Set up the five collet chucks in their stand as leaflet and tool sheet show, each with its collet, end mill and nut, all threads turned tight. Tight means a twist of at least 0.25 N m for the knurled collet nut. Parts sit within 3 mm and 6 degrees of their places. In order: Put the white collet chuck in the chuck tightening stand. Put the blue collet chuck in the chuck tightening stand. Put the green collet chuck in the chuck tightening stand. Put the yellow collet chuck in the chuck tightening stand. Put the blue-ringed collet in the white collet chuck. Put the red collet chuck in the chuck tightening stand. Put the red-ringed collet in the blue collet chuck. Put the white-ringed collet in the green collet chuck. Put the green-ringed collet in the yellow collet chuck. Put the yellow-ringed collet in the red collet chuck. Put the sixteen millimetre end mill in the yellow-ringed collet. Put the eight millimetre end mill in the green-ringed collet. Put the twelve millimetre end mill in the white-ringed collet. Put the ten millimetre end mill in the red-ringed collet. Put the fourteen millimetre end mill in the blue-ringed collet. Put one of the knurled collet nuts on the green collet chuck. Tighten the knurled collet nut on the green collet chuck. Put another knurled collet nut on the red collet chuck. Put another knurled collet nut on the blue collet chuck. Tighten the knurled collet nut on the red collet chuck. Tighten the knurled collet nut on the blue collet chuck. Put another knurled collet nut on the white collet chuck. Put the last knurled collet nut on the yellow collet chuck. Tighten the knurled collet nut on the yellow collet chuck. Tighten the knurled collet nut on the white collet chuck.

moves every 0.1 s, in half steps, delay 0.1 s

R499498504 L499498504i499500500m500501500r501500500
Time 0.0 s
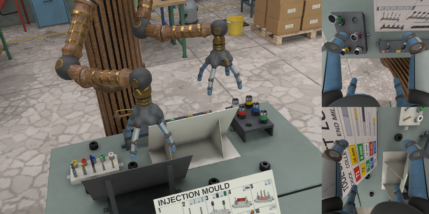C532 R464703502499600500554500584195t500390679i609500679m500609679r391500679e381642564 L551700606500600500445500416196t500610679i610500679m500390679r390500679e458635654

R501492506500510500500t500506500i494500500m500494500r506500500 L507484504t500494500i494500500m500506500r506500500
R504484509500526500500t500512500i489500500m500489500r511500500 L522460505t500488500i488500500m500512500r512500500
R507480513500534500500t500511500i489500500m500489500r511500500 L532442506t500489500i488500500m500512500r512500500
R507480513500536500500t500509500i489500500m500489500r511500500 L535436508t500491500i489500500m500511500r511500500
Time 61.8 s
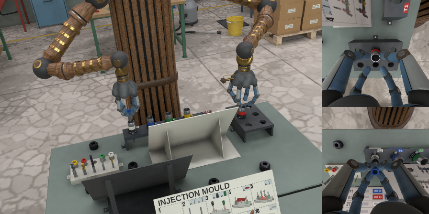C532 R435718583500600500585500447019t500480677i519500677m500518676r480500677e334659610 L580727598500600500416500554050t500535679i534500679m500465679r466500679e629632687

hold
L496498501
R497500503 L494498501
hold
L496498501
R498498500
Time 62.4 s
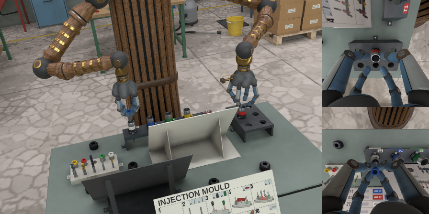C532 R434718583500600500585500447019t500480677i519500677m500518676r480500677e334659610 L580727598500600500416500554050t500535679i534500679m500465679r466500679e628632687

hold
L499512502500502500500t500498499i498500499m500503499r502500499
L499534504500506500500t500494498i491500497m500509497r508500497
Ri469498479m499471481r534498476 L499546504500510500500t500495500i495500500m500505500r504500500
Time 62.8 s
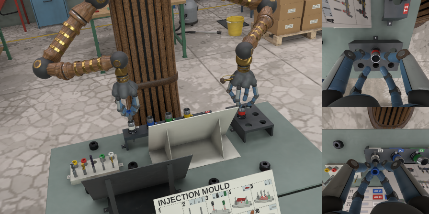C532 R434718583500600500585500447019t500480677i519500677m500518676r480500677e334659610 L579728598500600500416500555049t500534679i534500679m500466679r466500678e628632687

L499546502500510500500t500491501i492500501m500508501r508500501e493514489
L499532502500508500500t500498499i497500499m500503499r502500499
L500512502500502498500t500488494i481500491m500519491r519500491
L499500502t500501500i501500500m500500501r502500500
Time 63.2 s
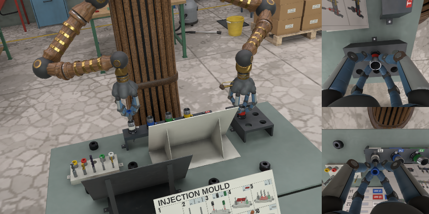C532 R434718583500600500585500447019t500480677i519500677m500518676r481500677e334659610 L579737598500600501420499560033t500526679i526500679m500474679r473500678e627635685

L499498502498500500500t500497499i495500498m500505498r504500499
Lt500488494i482500490m500518490r517500491
Lt500482490i473500484m500527484r525500485
L498494500t500485492i476500486m500523486r522500487
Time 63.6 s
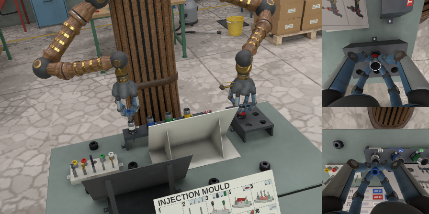C532 R434718583500600500585500447019t500480677i519500677m500518676r481500677e334659610 L579738598500600500420500560030t500525677i525500677m500476677r475500677e627636686

L498488500i477500487
L498470500t500484491i476500486m501524486r523499486
L499442502t500482490i473500484m501527484r527499484
L497416503t500479488i469500481m501530481r530499481e517456496
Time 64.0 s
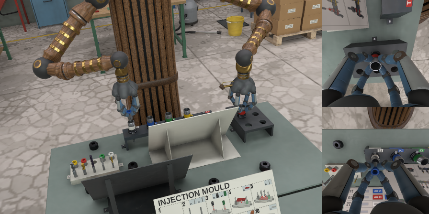C532 R434718583500600500585500447019t500480677i519500677m500518676r481500677e334659610 L579736598500600500420500560028t500524677i524500677m499477677r476501676e627635686

L497402503500502500500t500478487i468500479m501532479r532499479
L488410503502508500500
L476432504502520500500i468501479
L467454506500530500500
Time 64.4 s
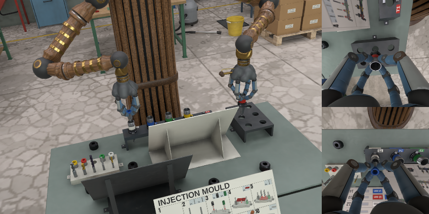C532 R434718583500600500585500447019t500480677i519500677m500518676r481500677e334659610 L579717599500600500422500562028t500524677i523499677m499477677r476501676e631625687

Rt500524484i469497479r534498475 L464470505500534500500
L460482506500534500500e505478470
L461490508500534500500
L463492507502534500500
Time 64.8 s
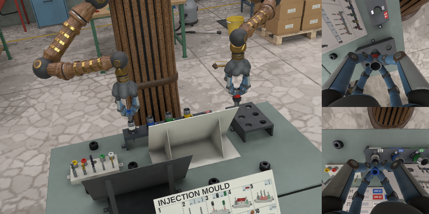C532 R434718583500600500585500447019t500480677i519500677m500519676r481500677e334659610 L571711599500600500439500579028t500524677i523500677m499477677r476501676e632620682

L461494508502534500500
L461496508500534500500
L461498508500534502500
L463498507500534502500
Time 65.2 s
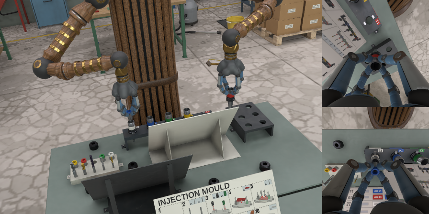C532 R434718583500600500585500447019t500480677i519500677m500519677r481500677e334659610 L563711601500600500462500592028t500524677i523500677m499477677r476501676e632618676

L463498507500534500500i468502479m503532479r532498479e497488462
L463498507500534500500e494490460
L460498506500534500500e494492460
L460498506500534500500e494492460
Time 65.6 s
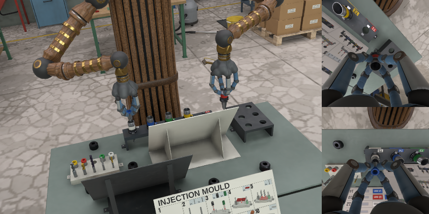C532 R434718583500600500585500447019t500480677i519500677m500519677r481500677e334659610 L555711602500600500487500599028t500524677i523500677m500477677r476500676e631616669

L461498508500534500500e492494461
L463498507500534500500e492492461
L463498507500534500500e489492457
L463498507500534500500e490492459
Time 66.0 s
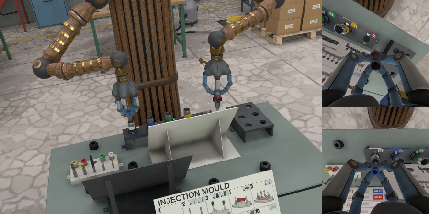C532 R434718583500600500585500447019t500480677i519500677m500519677r481500677e334659610 L547712603500600500513500599028t500524677i523500677m500477677r476500676e630615660

L463498507500534502500e488492460
Ri470498480m499472482r535497475 L461498508500536502500
L461498508500536500500
L465498507500532500500
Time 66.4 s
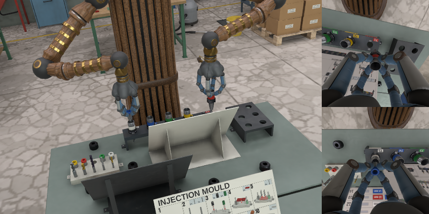C532 R434718583500600500585500447019t500480677i519500677m500519677r481500677e334659610 L539713604500600500539500592028t500524677i523500677m500477677r476500676e627613651

L468498506500528500500
L475498506500522500500
L485496506500514500500
L493496504
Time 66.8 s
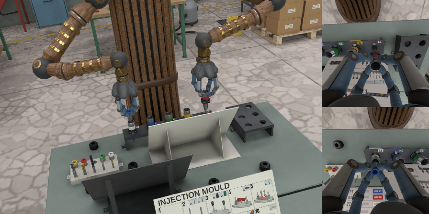C532 R434718583500600500585500447019t500480677i519500677m500519677r481500677e334659610 L532713605500600500558500581028t500524677i523500677m500477677r476500676e624613644

hold
hold
hold
hold
L499520504498506500500
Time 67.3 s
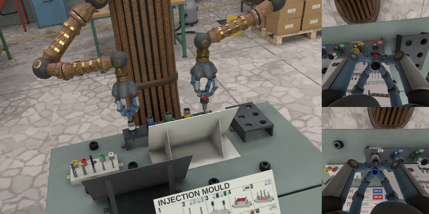C532 R434718583500600500585500447019t500480677i519500677m500519677r481500677e334659610 L532713605500600500560500580028t500524677i523500677m500477677r476500676e624613643

L500548506498510500500
L500564506500506500500e488532495
L500564502e488532493
L500554500500502500500
